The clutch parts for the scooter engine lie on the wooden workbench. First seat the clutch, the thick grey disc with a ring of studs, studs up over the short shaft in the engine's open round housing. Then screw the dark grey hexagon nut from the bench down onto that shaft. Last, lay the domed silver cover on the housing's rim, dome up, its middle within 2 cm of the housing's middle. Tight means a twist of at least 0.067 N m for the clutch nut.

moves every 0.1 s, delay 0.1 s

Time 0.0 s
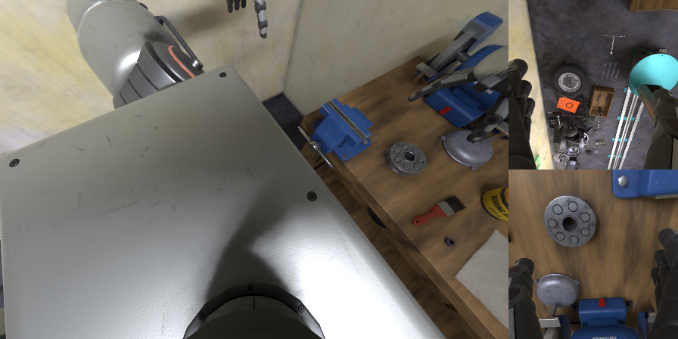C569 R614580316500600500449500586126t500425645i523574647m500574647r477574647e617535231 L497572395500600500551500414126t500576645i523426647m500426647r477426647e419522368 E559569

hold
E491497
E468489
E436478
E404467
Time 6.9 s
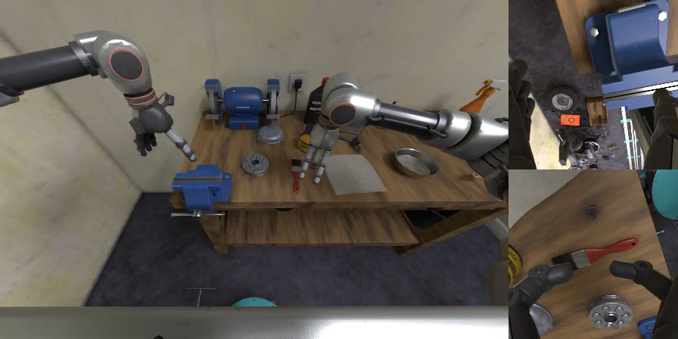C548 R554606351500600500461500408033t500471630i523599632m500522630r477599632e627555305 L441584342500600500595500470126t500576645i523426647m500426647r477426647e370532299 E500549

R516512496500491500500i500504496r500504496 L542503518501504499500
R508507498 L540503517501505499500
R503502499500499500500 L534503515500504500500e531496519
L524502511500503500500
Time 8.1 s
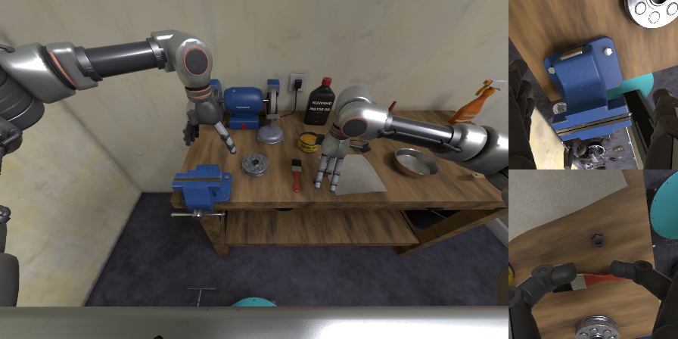C548 R562611349500600500475500403031t500475629i523599632m500523631r477599632e632558300 L467586353500600500592500460126t500576645i523426647m500426647r477426647e393530315 E500549

R498516499500490500500
R498520498500488500500
R498521498500487500500
R497519498500488500500
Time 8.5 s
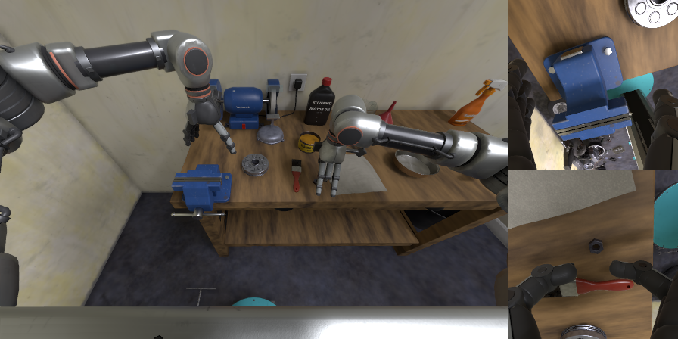C548 R561618348500600500488500401031t500475629i523599632m500523631r477599632e632561299 L467586353500600500592500460126t500576645i523426647m500426647r477426647e393530315 E500549

R498514498501491500500
R499509499501495500500
R500504499500498500500
hold
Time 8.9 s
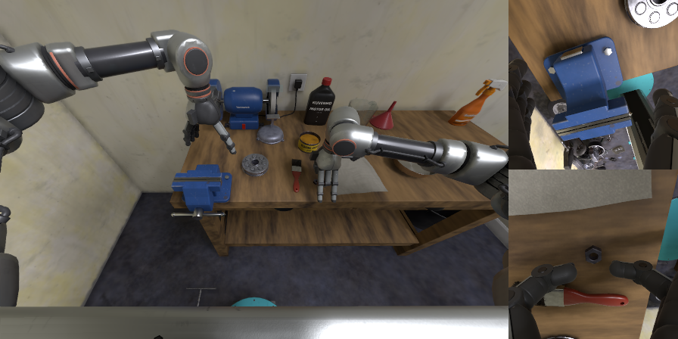C548 R560624348500600500502500400031t500475629i523599632m500523631r477599632e632564299 L467586353500600500592500460126t500576645i523426647m500426647r477426647e393530315 E500549

R500500500
hold
R500501500
R499504500
R499507499500501500500
R499510499500502500500
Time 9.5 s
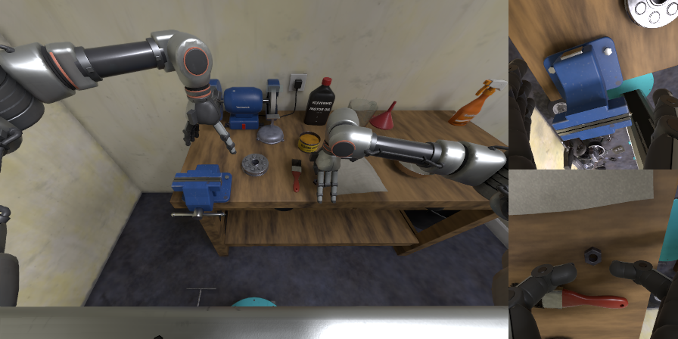C548 R560625348500600500502500400031t500475629i523599632m500523631r477599632e631565299 L467586353500600500592500460126t500576645i523426647m500426647r477426647e393530315 E500549

R499511499e498503501
R499510500500501500500e499501501
R499508500
R500506499
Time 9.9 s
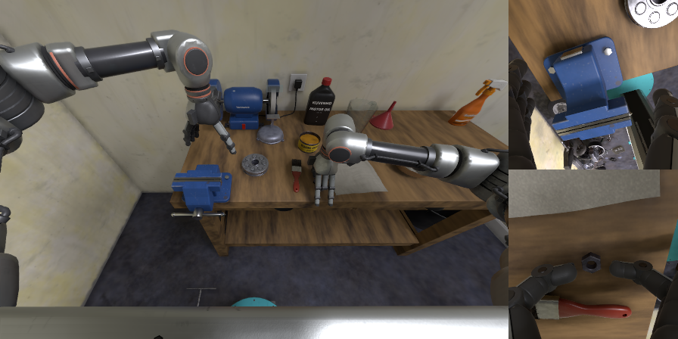C548 R560630347500600500500500400031t500475629i523599632m500523631r477599632e631566300 L467586353500600500592500461126t500576645i523426647m500426647r477426647e393530315 E500549

R500503500
hold
R500501500
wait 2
Rt500505500i500504497m500496500r500504497
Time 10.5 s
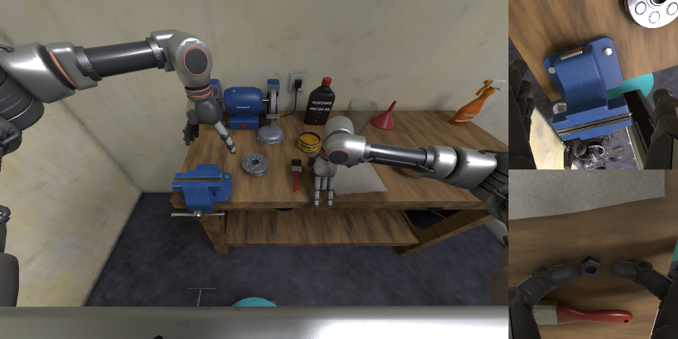C548 R560631347500600500500500400031t500475629i523599632m500523630r477599632e631567300 L467586353500600500592500460126t500576645i523426647m500426647r477426647e393530315 E500549

Rm500495500
Rt500505500
Rm500495500
Rt500502500m500496500
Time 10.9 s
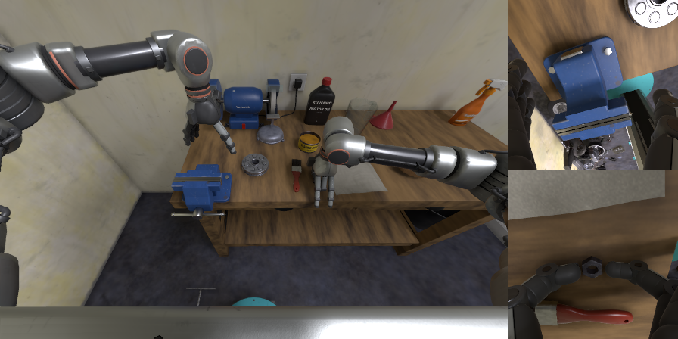C548 R560631347500600500500500400022t500479629i523602630m500519630r477602630e631567299 L467586353500600500592500460126t500576645i523426647m500426647r477426647e393530315 E500549

Rt500502500m500496500
Rt500499500m500499500
Rt500500499i500497502m500497498r500497502
Rt500502498i500494505m500495497r500494505
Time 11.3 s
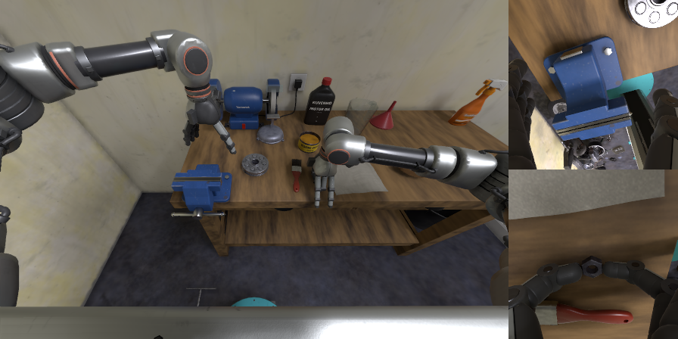C548 R560631347500600500500500400020t500480629i523603629m500517630r477603629e631567300 L467586353500600500592500460126t500576645i523426647m500426647r477426647e393530315 E500549

Ri500494505r500494505
Rt500503499i500494505m500496499r500494505
Rt500502500i500494505m500498500r500494505
Rt500501500i500493505r500493505
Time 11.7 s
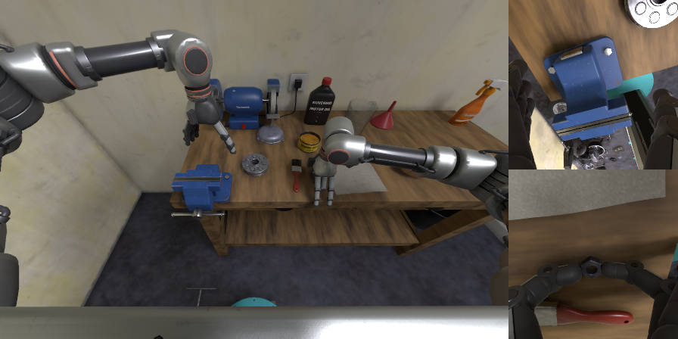C548 R560631347500600500500500400018t500480628i523596635m500516630r477596635e631567299 L467586353500600500592500461126t500576645i523426647m500426647r477426647e393530315 E500549

Ri500496503r500496503
Ri500499500r500499500
R500500500
R500498500
R500496500i500499500r500499500
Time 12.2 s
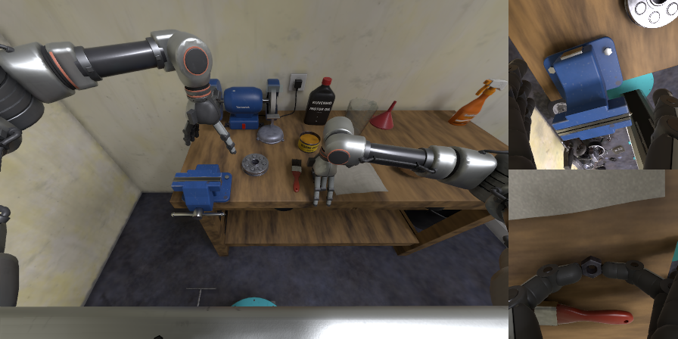C548 R560631347500600500500500400019t500480628i523591638m500516630r477591638e631567299 L467586353500600500592500460126t500576645i523426647m500426647r477426647e393530315 E500549

R500494500
R501489499
R503483498 L502500501
R504476496 L507501504
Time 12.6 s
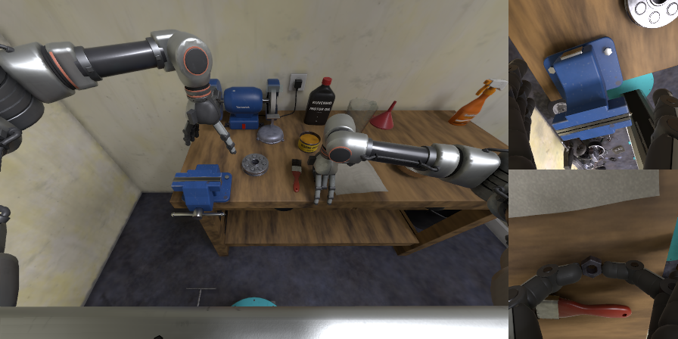C548 R560628347500600500500500400019t500480628i523590638m500516630r477590638e631565299 L467586353500600500592500460126t500576645i523426647m500426647r477426647e393530315 E500549

R506467494 L517501508
R508462493 L528502513
R509462493500501500500 L538503519
R508466494500504500500t500503500i500500501m500496499r500500501 L544504522
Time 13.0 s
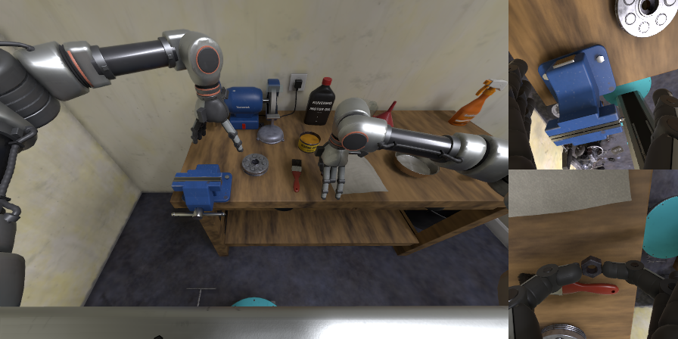C548 R562614345500600500500500400019t500480628i523590638m500516630r477590638e635559297 L474586356500600499592500461126t500576645i523426647m500426647r477426647e400530319 E500549

R507472498499509500500i500498502m500495498r500498502 L545505523
R505479502499512500500i500496503m500496498r500496503 L542509520
R503485504499515500500t500502499i500497501m500497499r500497501e500489501 L534517514
R502487505500518500500i500500499r500500499 L525523509
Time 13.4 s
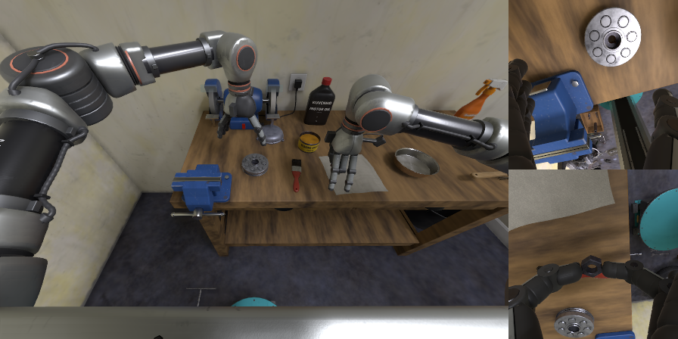C548 R565602343500600500488500401018t500480629i523589640m500516630r477589640e636554295 L493589366499600499592500461126t500576645i523426647m500426647r477426647e421532325 E500549

R502488506500518500500i500502499r500502499 L517525504
R503489506500518500500m500496498 L510522501
R503488506500518500500i500500501m500497498r500500501 L505514500
R503488506500518500500m500496498 L502507500
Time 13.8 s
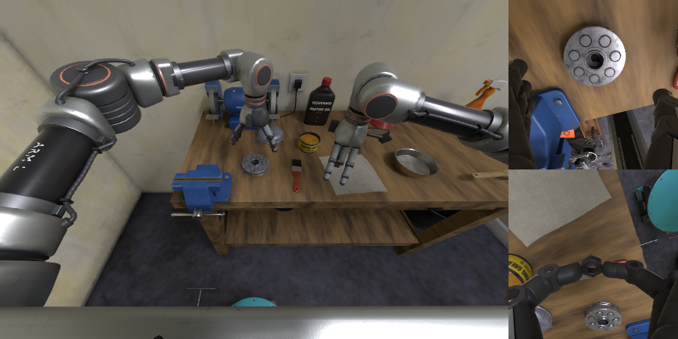C548 R567597346500600500461500408018t500480629i523589639m500516631r477589639e636551296 L501599368500600499592500461126t500576645i523426647m500426647r477426647e429538327 E500549

R503489506500518499500t500503499i500498501r500498501
R503489505500518499500m500495498
R503488505500518500500i500498501m500494497r500498501
R503488506500518500500t500503498i500496502r500496502
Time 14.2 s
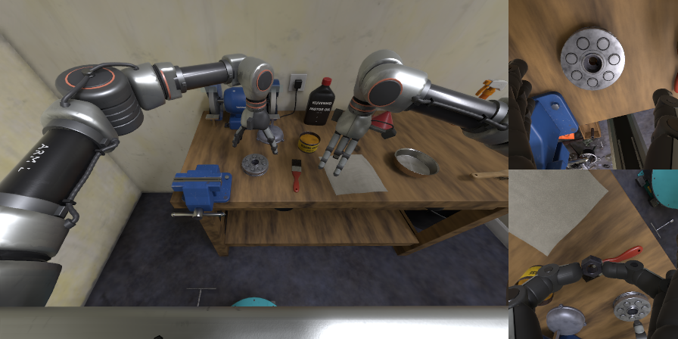C548 R568592348500600500437500422018t500480629i523587640m500516630r477587640e635548297 L502601368500600500592500460126t500576645i523426647m500426647r477426647e430539327 E500549

R503488506500518500500t500504498i500494503r500494503
R503489506500518500500
R502490505500517500500i500495503r500495503
R502491505500514500500e499491500
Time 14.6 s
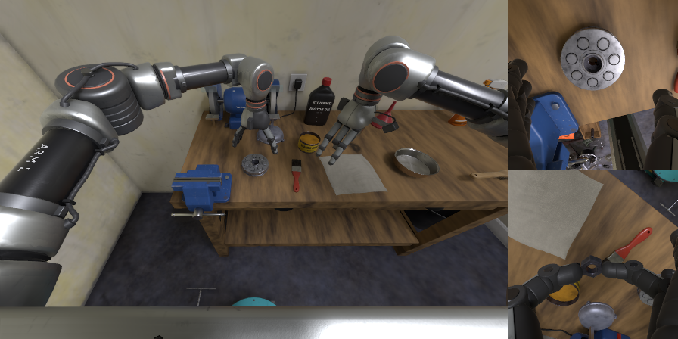C548 R569586351500600500418500442017t500481628i523582643m500516630r477582643e634546297 L502601368500600500592500460126t500576645i523426647m500426647r477426647e430539327 E500549

R502493503500510500500i500496502r500496502e499492500
R501495502500506500500t500503499i500499500m500495498r500499500
R501498501500503500500t500502500i500503498m500497499r500503498
Ri500508496r500508496
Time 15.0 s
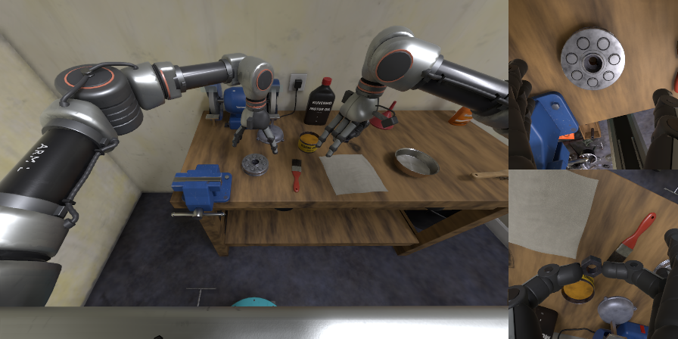C548 R570583352500600500410500457017t500481628i523578645m500516630r477578645e634543298 L502601368500600500592500460126t500576645i523426647m500426647r477426647e430539327 E500549

Ri500509495r500509495
Rt500502499i500507496r500507496
L500501500t500498501i500501501m500501501r500501501
Ri500503498r500503498 L500505500t500494502i500503501m500503501r500503501
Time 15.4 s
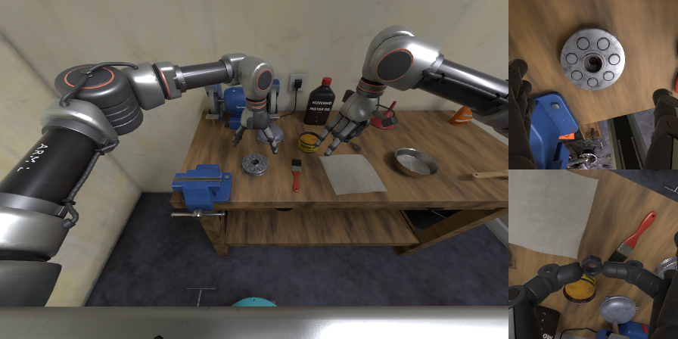C548 R570583353500600500410500457018t500480629i523586641m500516630r477586641e634543298 L502601368500600500592500460126t500576645i523426647m500426647r477426647e430539327 E500549

L500511500t500498500i500501500m500501500r500501500
L501517501500501500500t500495502i500503501m500503501r500503501
L501521501t500502499i500499499m500499499r500499499
L501523501
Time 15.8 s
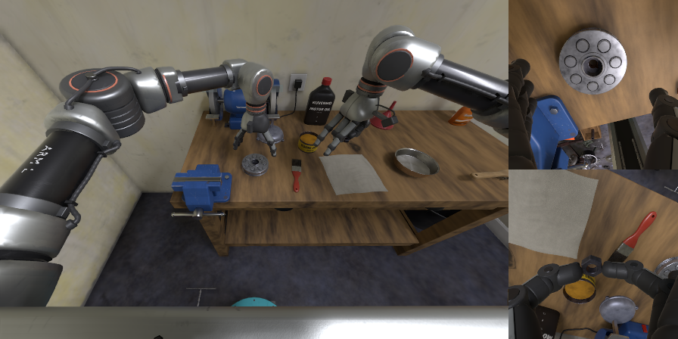C548 R570583353500600500410500457018t500480629i523590639m500516630r477590639e634543298 L502605368500600500592500460126t500572646i523428647m500428647r477428647e430541327 E500549

L500520501
L500515500
L500509500501500499500
L500504500
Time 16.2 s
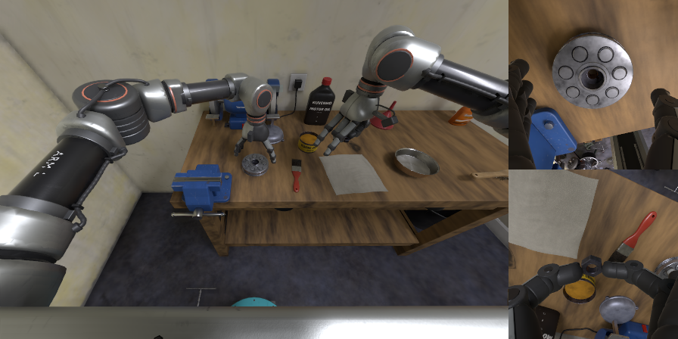C548 R570583352500600500410500457018t500480629i523590639m500516630r477590639e634543298 L502614368500600500592500460126t500574645i523427647m500427647r477427647e430546328 E500549

L500501500500500500500
hold
R500500500
L500501500t500499500i500501500m500501500r500501500
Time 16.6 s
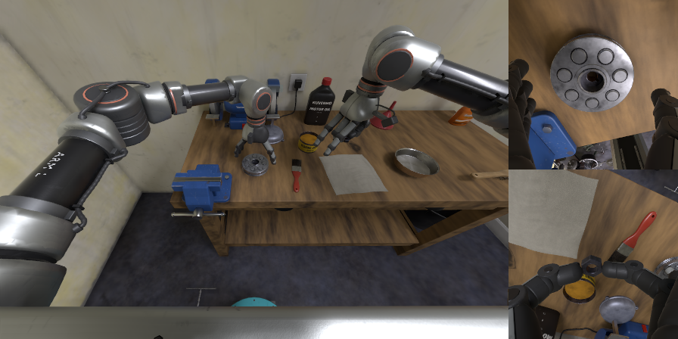C548 R570583352500600500410500457018t500480629i523590639m500516630r477590639e634543298 L502615368500600500592500460126t500574645i523427646m500427646r477427646e430547328 E500549

L500504500t500492503i500505502m500505502r500505502
L500508500t500498500i500501500m500501500r500501500
L500511500t500491503i500505502m500505502r500505502
L500513500t500484503i500509502m500509502r500509502
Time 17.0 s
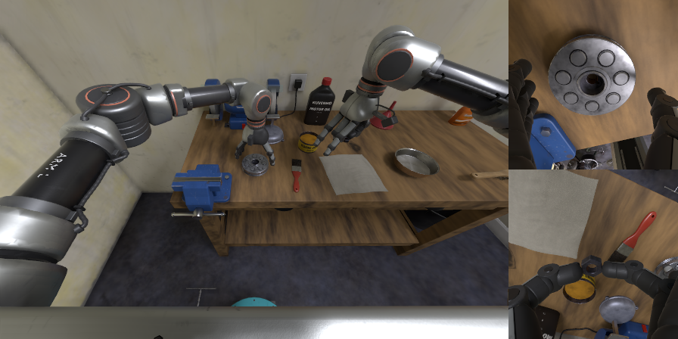C548 R570583352500600500410500457018t500480629i523590639m500516630r477590639e634543298 L502617368500600500592500460123t500570646i523430647m500430647r477430647e430548328 E500549

L500514500t500502499i500499500m500499500r500499500
L500512500t500497500i500501500m500501500r500501500
L500509500t500510497i500495498m500495498r500495498
L500505500
